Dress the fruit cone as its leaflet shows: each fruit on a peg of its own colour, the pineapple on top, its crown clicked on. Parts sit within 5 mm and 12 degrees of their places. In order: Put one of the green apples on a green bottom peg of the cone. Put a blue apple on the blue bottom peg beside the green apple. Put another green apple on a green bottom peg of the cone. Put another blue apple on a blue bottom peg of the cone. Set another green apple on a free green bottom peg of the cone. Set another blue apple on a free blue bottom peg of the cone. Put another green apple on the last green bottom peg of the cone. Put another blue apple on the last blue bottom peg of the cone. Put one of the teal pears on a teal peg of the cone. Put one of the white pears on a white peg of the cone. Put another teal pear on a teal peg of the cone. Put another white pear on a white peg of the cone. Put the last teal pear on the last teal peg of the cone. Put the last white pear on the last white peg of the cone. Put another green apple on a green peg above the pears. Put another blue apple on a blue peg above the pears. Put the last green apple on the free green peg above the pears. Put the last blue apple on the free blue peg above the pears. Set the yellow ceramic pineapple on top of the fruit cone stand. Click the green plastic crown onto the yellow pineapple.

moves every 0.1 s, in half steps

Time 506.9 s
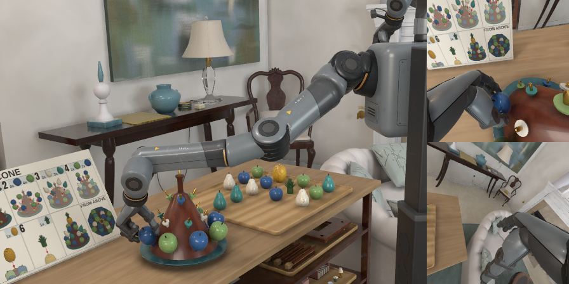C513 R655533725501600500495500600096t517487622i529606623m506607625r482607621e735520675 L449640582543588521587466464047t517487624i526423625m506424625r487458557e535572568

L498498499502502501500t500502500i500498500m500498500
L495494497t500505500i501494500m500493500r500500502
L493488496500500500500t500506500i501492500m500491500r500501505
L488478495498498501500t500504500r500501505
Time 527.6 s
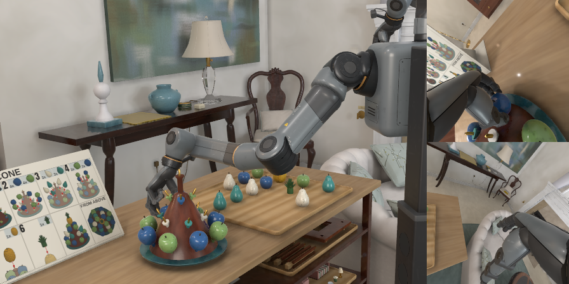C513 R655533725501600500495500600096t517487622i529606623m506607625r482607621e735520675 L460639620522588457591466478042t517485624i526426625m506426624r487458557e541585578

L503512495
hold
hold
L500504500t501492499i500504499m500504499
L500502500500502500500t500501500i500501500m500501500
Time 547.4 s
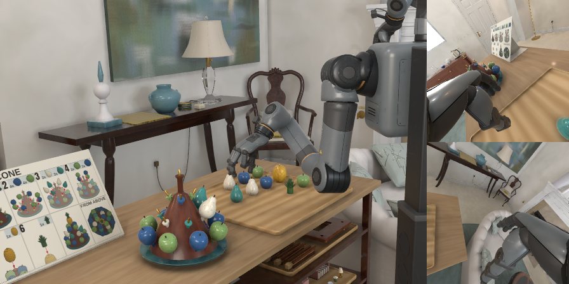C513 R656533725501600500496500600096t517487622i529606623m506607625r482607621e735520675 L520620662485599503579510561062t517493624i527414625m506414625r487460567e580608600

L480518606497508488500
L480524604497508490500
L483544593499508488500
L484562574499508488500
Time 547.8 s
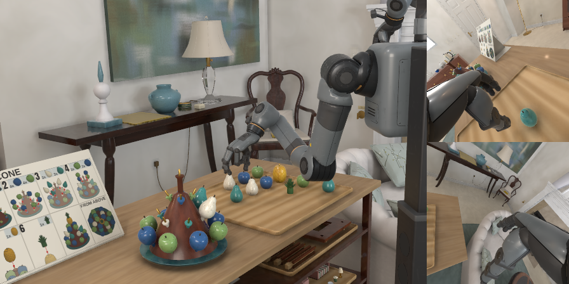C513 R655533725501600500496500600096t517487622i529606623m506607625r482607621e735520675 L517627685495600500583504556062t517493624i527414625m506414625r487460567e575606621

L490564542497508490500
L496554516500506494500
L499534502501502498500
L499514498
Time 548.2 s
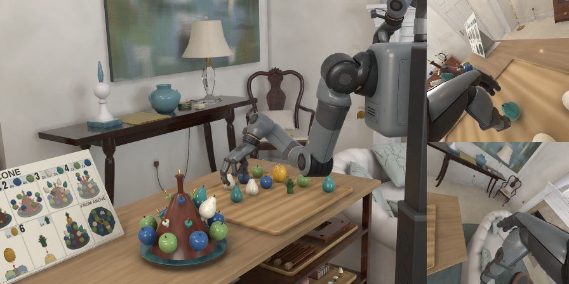C513 R655533725501600500496500600096t517487622i529606623m506607625r482607621e735520675 L516638691500600499585500553062t517493624i527414625m506414625r487460567e575604625

L499506498
hold
hold
hold
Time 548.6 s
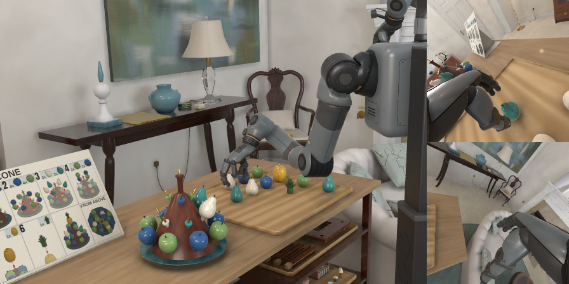C513 R655533725501600500495500600096t517487622i529606623m506607625r482607621e735520675 L516638691500600499585500553062t517493624i527414625m506414625r487460567e575605624

L500526500t500497500i500503500m500503500
L501552502499500498500t500495500i500505500m500505500
L501560502t500495500m500505500e498500494
L501556502t500496500i500505500m500505500
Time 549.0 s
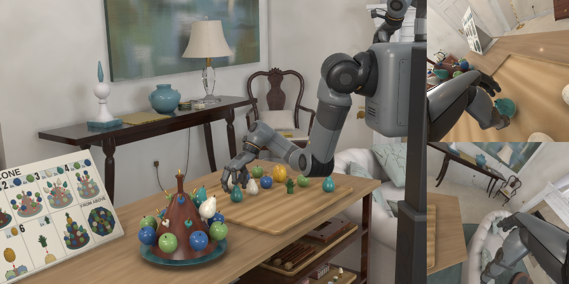C513 R655533725501600500495500600096t517487622i529606623m506607625r482607621e735520675 L516646691501600499585500553054t517489624i527418625m506419625r487460567e575605624

L500542500t500496500i500505500m500505500
L500524500t500496500i500505500m500505500
L500510500t500496500i500505500m500505500
Lt500496500i500505500m500505500
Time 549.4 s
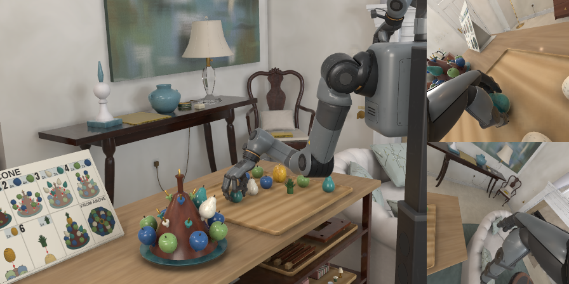C513 R655533725501600500495500600096t517487622i529606623m506607625r482607621e735520675 L516652691501600499585500553044t517485624i526424625m506424625r487460567e575605624

Lt500501500i500505500m500501500
Lt500497500i500501500m500502500
Lt501490498i500503499m500504498r500500498
Lt501483498i500505499m500507498r500500497
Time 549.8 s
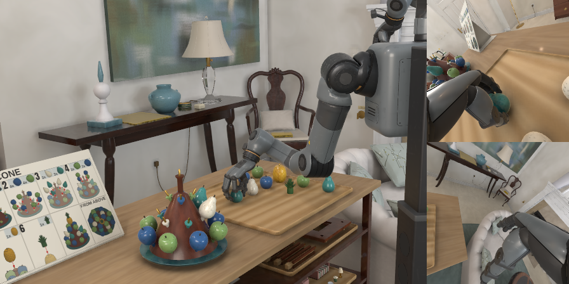C513 R655533725501600500496500600096t517487622i529606623m506607625r482607621e735520675 L516652691501600499585500553041t517484623i526426625m506426625r487460566e575605624

Lt501483498i500507499m500507498r500500497
L500502500t501483498i499509499m500509498r500500497
L500498500t501484497r500500497
L500476500r500500497
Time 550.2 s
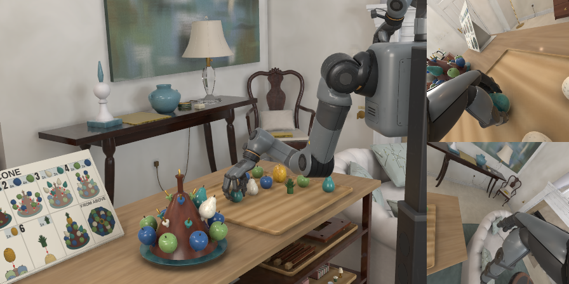C513 R655533725501600500496500600096t517487622i529606623m506607625r482607621e735520675 L516652691501600499585500553040t517483624i526426625m506426625r487460562e575605624

L500448500502500501500r500500497
L501420498504498501500
L501406487507494502500r500499497
L500414461509494502500
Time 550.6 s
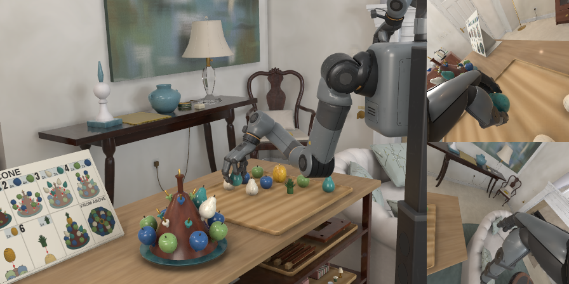C513 R655533725501600500496500600096t517487622i529606623m506607625r482607621e735520675 L516633689500600503584499555040t516483624i526427625m506426625r487459558e575605623

L502436429509494502500e505512449
L502456406509494502500r500499499e511516431
L502470398509494502500e519514423
L501476394509494502500
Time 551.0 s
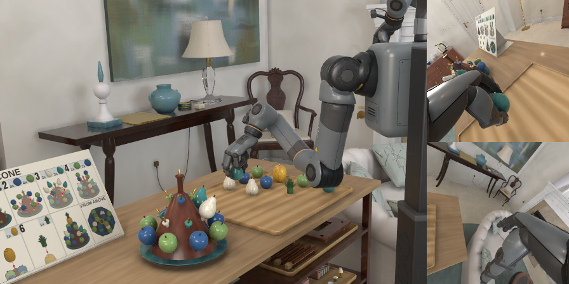C513 R655533724501600500495500600096t517487622i529606623m506607625r482607621e735520675 L516624669498599511581495558040t516483624i526427625m506426625r487458557e578608609

L502478396507494502500
L502478396506494500500
L500476397506494500500e528494426
L494476396507494502500e528490426
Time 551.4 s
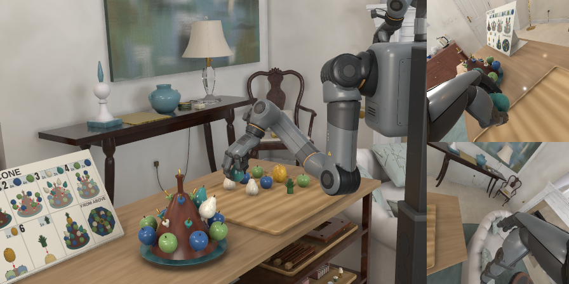C513 R655533725501600500495500600096t517487622i529606623m506607625r482607621e735520675 L516619649497599516579493561040t516483624i526427625m506426625r487458557e585608591

L489478395509494502500e519484421
L485478396508496500500e511478416
L480476398507496502500e506470414
L474476401507494502500e508466421
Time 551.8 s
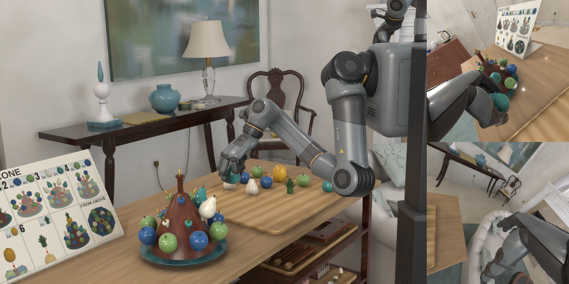C513 R655533725501600500495500600096t517487622i529606623m506607625r482607621e735520675 L511613626494597522576490564040t516483624i526427625m506426625r487458557e589603573

L468472403509494502500e536496497
L463472404509494502500e551528578
L463480406507494502500e523524566
L460482409505494503500e486496485
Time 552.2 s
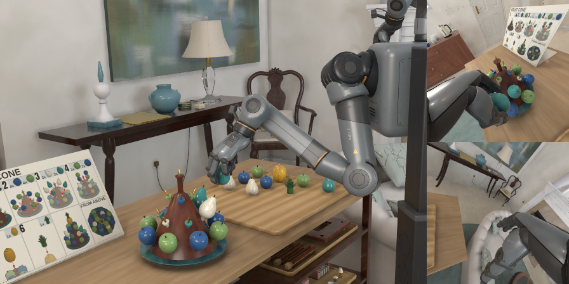C513 R656533725501600500496500600096t517487622i529606623m506607625r482607621e735520675 L502606603492595529573486566040t516483624i526427625m506426625r487458557e597604578

L453480407507494502500e467470420
L450478403509494502500e465452398
L449480406509494502500t503483497r500499500e472444402
L450492410509492502500e480456433
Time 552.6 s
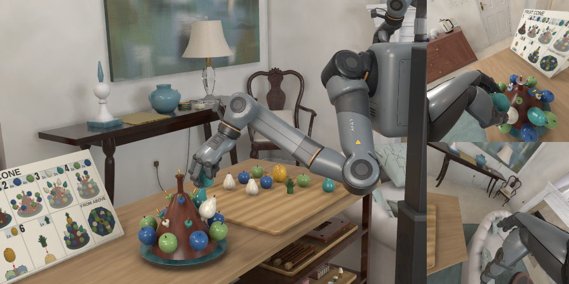C513 R655533724501600500495500600096t517487622i529606623m506607625r482607621e735520675 L490601583490593535570482569040t517483624i526427625m506426625r486457557e591595559

L452510418509492504500
L459546436511492503500e502494493
L469576459511492503500e515490488
L484576479509494502500e522484480
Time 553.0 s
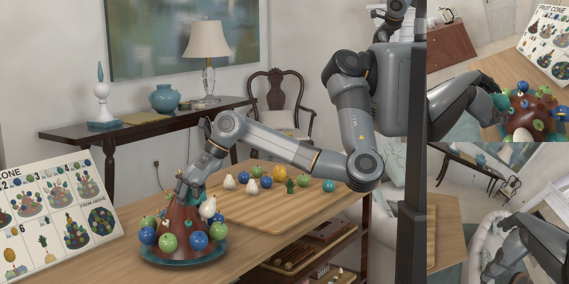C513 R655533725501600500496500600096t517487622i529606623m506607625r482607621e735520675 L482611571486590542567477571040t518483624i526427625m506427625r486457557e591592554

L496558493504496501500e518484481
L501536502502498501500e511486485
L501518504e505488486
Le502492491
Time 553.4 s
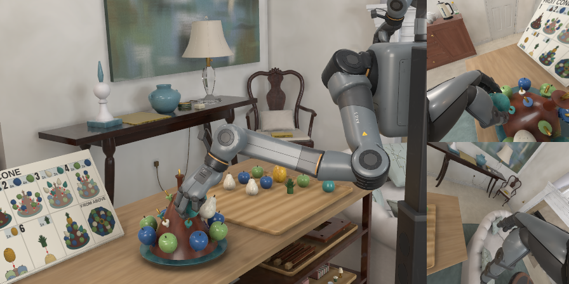C513 R655533725501600500496500600096t517487622i529606623m506607625r482607621e735520675 L482617571485589543566477571040t518483624i526427625m506427625r486457557e593589551

hold
hold
Lt501484497
L501504502
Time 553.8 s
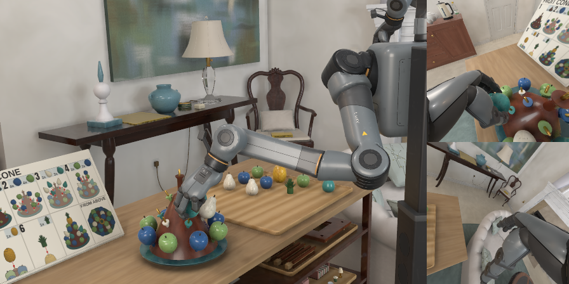C513 R655533724501600500495500600096t517487622i529606623m506607625r482607621e735520675 L482618571485589543566477571040t517483624i526427625m506427625r486457557e593588550

L498514509e497492490
L495524514e496486485
L495528514e496494493
L495530514e497504503
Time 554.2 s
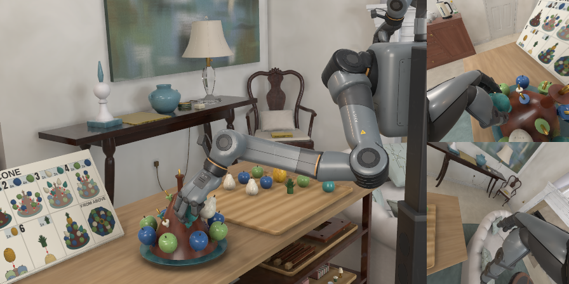C513 R655533724501600500495500600096t517487622i529606623m506607625r482607621e735520675 L481622573485589543566477571040t517483624i526427625m506427625r486457557e593587549

L495528514502500501500
L497522511
L500514506
hold
